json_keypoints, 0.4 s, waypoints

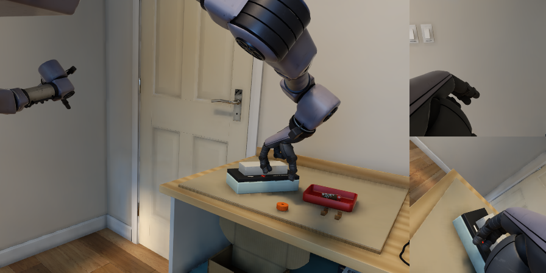R 374 -509 898, 19 -7 -98, 45 89 2, 63, tips 15 7 124, 24 84 125, 5 85 125, -11 40 67, -27 38 60. L 517 407 1005, 61 14 -78, -8 -97 -24, 96, tips 15 12 123, 26 -105 124, 5 -106 125, -16 -106 122, -40 -102 103. Base. Camera -479 -624 1151, 91 36 -20, 37 -93 5
{"right": {"points": [351.8, -500.4, 1015.6, 355.5, -546.1, 897.3, 392.8, -472.4, 898.8], "thumb": [15.0, 6.7, 124.5], "index": [23.9, 83.9, 125.4], "middle": [5.0, 84.8, 125.5], "ring": [-11.3, 40.1, 66.6], "little": [-27.1, 37.7, 59.8]}, "left": {"points": [444.5, 389.7, 1098.4, 512.5, 350.9, 990.5, 522.3, 463.0, 1018.8], "thumb": [15.0, 12.0, 123.1], "index": [25.9, -105.4, 124.4], "middle": [5.0, -106.2, 125.3], "ring": [-16.1, -106.4, 121.7], "little": [-39.7, -102.0, 103.2]}, "base": [0.0, 0.0, 0.000]}

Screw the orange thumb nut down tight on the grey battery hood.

{"right": {"points": [332.0, -527.5, 997.3, 329.8, -562.7, 877.4, 349.2, -495.5, 877.7], "thumb": [15.0, 14.2, 124.5], "index": [23.6, 77.0, 125.4], "middle": [5.0, 76.7, 125.5], "ring": [-11.3, 40.1, 66.8], "little": [-27.1, 36.9, 59.3]}, "left": {"points": [444.4, 389.8, 1098.4, 512.4, 351.1, 990.5, 522.2, 463.2, 1018.8]}, "base": [0.0, 0.1, 0.000]}
